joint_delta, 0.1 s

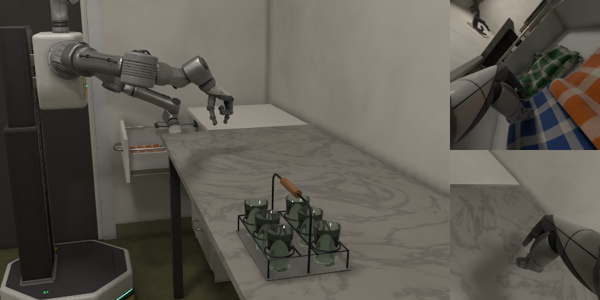R joints 59 76 -68 125 50 -56 58, 618 -263 923, 0 0 -100, 96 29 0, 17, tips 15 27 134, 16 74 136, 7 47 80, -11 43 71. L joints 32 57 -50 65 130 -64 -111, 561 388 627, 14 -26 -95, 4 96 -26, 21, tips 14 -25 134, 16 -77 135, 7 -47 80, -11 -44 72. Torso joints 671. Base. Camera 145 -2074 1319, 25 93 -26, 96 -26 0

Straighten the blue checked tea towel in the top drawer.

R500500500500500500500501t500500500i500500500m500500500r500500500 L501501499499498499501499t500500500i500500500m500500500r500500500 B500500500
